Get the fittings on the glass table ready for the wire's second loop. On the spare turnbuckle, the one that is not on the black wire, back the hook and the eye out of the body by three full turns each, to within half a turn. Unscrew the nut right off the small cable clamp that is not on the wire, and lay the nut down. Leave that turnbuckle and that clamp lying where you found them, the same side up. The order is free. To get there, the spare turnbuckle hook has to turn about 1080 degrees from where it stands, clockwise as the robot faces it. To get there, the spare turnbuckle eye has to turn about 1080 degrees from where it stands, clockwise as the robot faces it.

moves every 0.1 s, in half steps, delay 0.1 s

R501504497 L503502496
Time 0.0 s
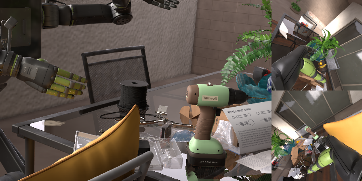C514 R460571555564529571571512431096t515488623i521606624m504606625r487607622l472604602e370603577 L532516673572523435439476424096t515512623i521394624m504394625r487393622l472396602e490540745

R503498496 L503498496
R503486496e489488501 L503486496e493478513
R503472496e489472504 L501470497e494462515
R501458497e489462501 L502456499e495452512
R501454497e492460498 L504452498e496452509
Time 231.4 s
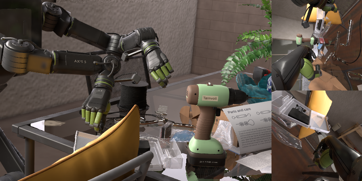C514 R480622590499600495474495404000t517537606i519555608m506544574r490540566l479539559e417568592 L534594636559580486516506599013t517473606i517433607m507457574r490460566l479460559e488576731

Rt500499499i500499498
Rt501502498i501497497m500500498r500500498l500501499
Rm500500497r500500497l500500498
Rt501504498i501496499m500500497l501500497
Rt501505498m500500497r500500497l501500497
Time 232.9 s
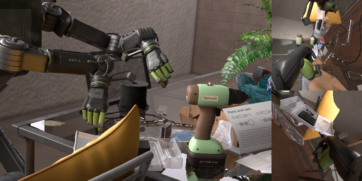C514 R480622590501600495512494401000t518536606i520553608m507544564r490541557l479541552e411566582 L534594636558580486516506599013t517473606i517433607m507457574r490460566l479460559e488576731

R502508495501398502500e427488417
R503508496501390502500i500494497r500501499l500501499e419482419
R504508498500384500500e416476425
R504508498500390500500e424474439
R504508498500402500500e439476456
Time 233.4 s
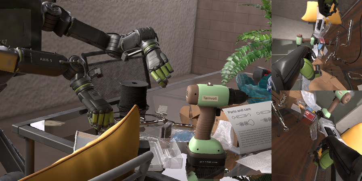C514 R481623590504600497590495456000t518536606i519554608m507545563r490542556l478542551e393561563 L534594636559580486516506599013t517473606i517433607m507457574r490460566l479460559e488576731

R504508498503412501500e459474470
R504508498502422499500e472468479
R503508496500434500500e483476486
R503506494500442500500
R506506494500442500500
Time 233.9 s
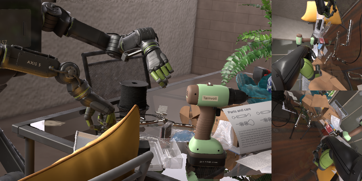C514 R482623590504600501597496523000t518536606i519554608m507545563r490542556l478542551e389557560 L534594636558580486516506599013t517473606i517433607m507457574r490460566l479460559e488576731

R506506494500440500500
R505506497500438500500e499544510
R504506495500438500500e508552519
R505506497500436500500
R507506496500432500500e539526538
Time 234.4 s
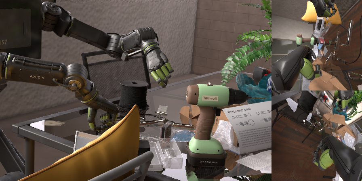C514 R482623591503600504569495572000t518536606i519553608m507545563r490542556l478542551e394568566 L534594636559580486516506599013t517473606i517433607m507457574r490460566l479460559e488576732

R509508495498428501500e557512551
R511510494498428501500e572486561
R511508494498450501500
R508508493498480501500
R507508492
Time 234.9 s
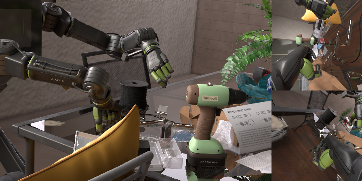C514 R482622592502600505526495596000t518536606i519554608m507545563r490542556l478542551e410567581 L534594636558580486516506599013t517473606i517433607m507457574r490460566l479460559e488576732

hold
hold
R509506491t500504498i501497498
Rt500501500i500499500
R509504491500500500500t500498500i500502500
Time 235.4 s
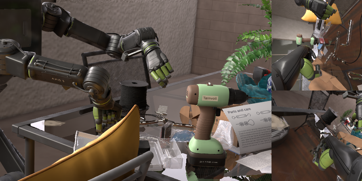C514 R482622591502600505526495596000t518536606i519554608m507545563r490542556l478542551e410567581 L534594636559580486516506599013t517473606i517433607m507457574r490460566l479460559e488576732

R509502491500504500500t500495500i499504500
R507498492500530500500t500495501i499505500
R503494494501558502500t500498500i499506500m500499505r500498503l500499501
R499494494503572501500m500499506r500498506l501498505
R500498496502578499500m500500506l500498504
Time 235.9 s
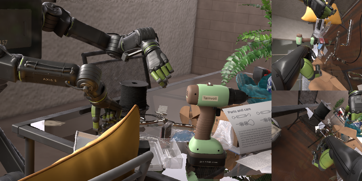C514 R482621590502600503559496581005t518533606i518560608m507544567r490540559l478541552e398570570 L534594636559580486516506599013t517473606i517433607m507457574r490460566l479460559e488576732

R501500497502580499500m500500506l501498506e423484442
R501500497502576499500m500500502r500500502
R501502497502570499500m500500502r500500502l501499504e453484469
R500504500502568499500m500500502r500500502
R501504497502572499500m500499503r500500502
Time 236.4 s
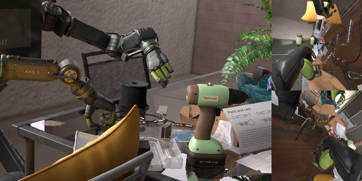C514 R481621590504600501597496525005t518533606i518561608m507544572r490540564l479539559e386568561 L534594636558580486516506599013t517473606i517433607m507457574r490460566l479460559e488576732

R503502496502574499500m500500502r500500502
R502504495500578500500m500500502r500500502
R501504497500590500500
R501504497500602500500
R501502497500608500500e561518549
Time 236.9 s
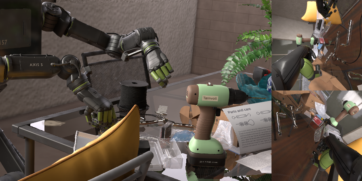C514 R481621590504600498585495448005t518533606i518561608m507544574r490540566l479539559e391573566 L534594636559580486516506599013t517473606i517433607m507457574r490460566l479460559e488576732

R501504497501610502500
R500504500501610502500
R498508501499610503500e574508582
R498508501499608503500e570500587
R501510502499598503500e561484578
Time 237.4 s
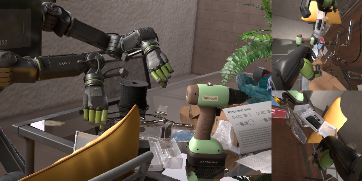C514 R480621590501600495500495400005t518533606i518561608m507544574r490540566l479539559e411576587 L534594636559580486516506599013t517473606i517433607m507457574r490460566l479460559e488576732

R501514502501560502500e540478544
R502514499501522502500e510488510
Re496496493
hold
hold
